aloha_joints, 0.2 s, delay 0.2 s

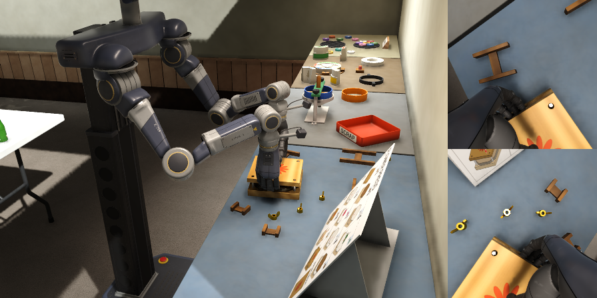R joints 15 49 -51 74 42 -101 125, 530 -45 928, -1 68 -73, 4 -73 -68, 60, tips 15 9 124, 21 84 126, 4 84 125, -13 85 122, -27 87 109. L joints 9 37 -28 82 23 -110 122, 519 89 929, 12 -67 -73, 9 -72 68, 60, tips 15 -9 125, 20 -84 125, 4 -85 126, -13 -85 122, -27 -87 109. Torso joints 650. Base. Camera 800 -1313 1658, -30 85 -44, 95 31 -5
[0.160, 0.643, -0.487, 1.427, 0.398, -1.918, 2.123, 0.63, 0.015, -0.009, 0.125, 0.020, -0.084, 0.125, 0.004, -0.085, 0.126, -0.013, -0.085, 0.122, -0.027, -0.087, 0.109, 0.262, 0.850, -0.894, 1.288, 0.729, -1.763, 2.185, 0.62, 0.015, 0.009, 0.124, 0.021, 0.084, 0.126, 0.004, 0.084, 0.125, -0.013, 0.085, 0.122, -0.027, 0.087, 0.109, 0.650, 0.000, 0.000, 0.000]

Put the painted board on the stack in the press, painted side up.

[0.165, 0.632, -0.490, 1.414, 0.390, -1.897, 2.112, 0.62, 0.015, -0.009, 0.125, 0.021, -0.083, 0.125, 0.004, -0.085, 0.125, -0.012, -0.084, 0.122, -0.027, -0.087, 0.109, 0.265, 0.838, -0.898, 1.277, 0.720, -1.746, 2.174, 0.62, 0.015, 0.009, 0.124, 0.021, 0.083, 0.126, 0.004, 0.084, 0.125, -0.013, 0.084, 0.122, -0.027, 0.086, 0.109, 0.650, 0.000, 0.000, 0.000]
